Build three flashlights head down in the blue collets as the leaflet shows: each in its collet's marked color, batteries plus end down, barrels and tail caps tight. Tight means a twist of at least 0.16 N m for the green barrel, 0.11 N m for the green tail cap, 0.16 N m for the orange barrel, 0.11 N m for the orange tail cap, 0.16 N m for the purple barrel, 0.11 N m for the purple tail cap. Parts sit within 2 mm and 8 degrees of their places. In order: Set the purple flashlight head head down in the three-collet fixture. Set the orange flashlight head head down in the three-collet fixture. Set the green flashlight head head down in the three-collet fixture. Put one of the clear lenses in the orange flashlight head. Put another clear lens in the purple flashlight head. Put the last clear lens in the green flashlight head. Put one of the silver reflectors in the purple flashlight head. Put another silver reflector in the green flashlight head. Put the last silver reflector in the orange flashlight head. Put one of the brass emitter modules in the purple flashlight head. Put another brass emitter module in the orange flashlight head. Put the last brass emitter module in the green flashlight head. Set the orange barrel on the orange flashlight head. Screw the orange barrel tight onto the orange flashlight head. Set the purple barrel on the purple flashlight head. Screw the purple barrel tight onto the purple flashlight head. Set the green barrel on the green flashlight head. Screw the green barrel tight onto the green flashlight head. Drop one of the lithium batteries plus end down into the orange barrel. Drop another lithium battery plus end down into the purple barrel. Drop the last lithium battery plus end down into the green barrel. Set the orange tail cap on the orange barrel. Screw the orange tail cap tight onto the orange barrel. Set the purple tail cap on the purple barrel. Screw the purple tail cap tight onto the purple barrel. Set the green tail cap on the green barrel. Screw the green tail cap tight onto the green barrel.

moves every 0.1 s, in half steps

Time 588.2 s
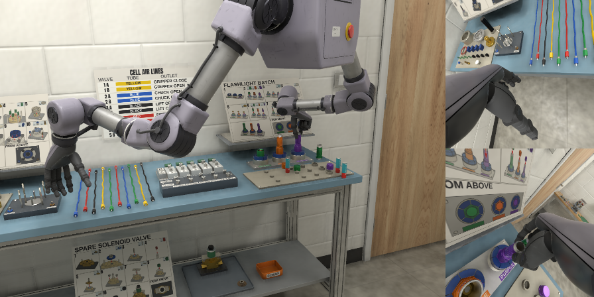C516 R581602653500600501577500563009t514531624i522564625m505545562r488543556l472540551e621548579 L388593487532593481578463449096t515512623i526395624m505394625r484394622l460398603e465548451

R499500499499540499500
R497500497497538500500
R500500500500496500500
hold
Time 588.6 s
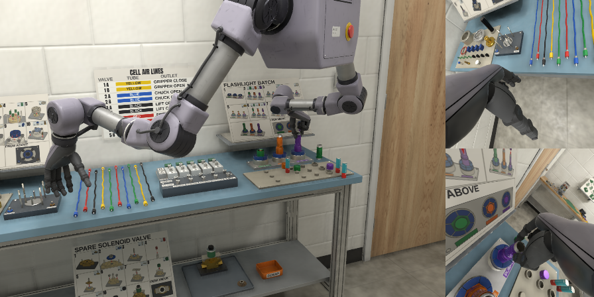C516 R581602653500600501587500549008t512531624i522564625m505545562r488543556l472540551e616550581 L388592487532593481578463449096t515512623i526395624m505394625r484394622l460398603e465548450

hold
hold
hold
hold
